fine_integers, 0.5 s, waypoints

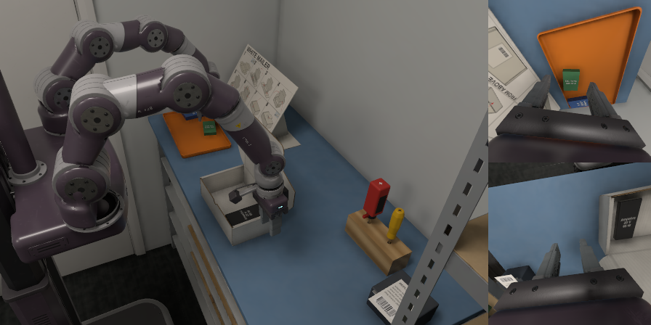R 466 -277 161, 7 -2 -100, -1 100 -2, 39. L 555 343 111, 10 26 -96, -89 46 3, 71. Base. Camera 67 -899 956, 36 70 -63, 90 -44 1
46554,-27707,16078,-239,30693,-301,3873,55484,34342,11095,-15029,24861,2534,7068,0,0,0

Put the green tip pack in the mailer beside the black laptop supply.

46571,-27742,16061,-335,30618,-252,3873,57079,39356,9095,-16823,23016,3031,7067,34,44,-1
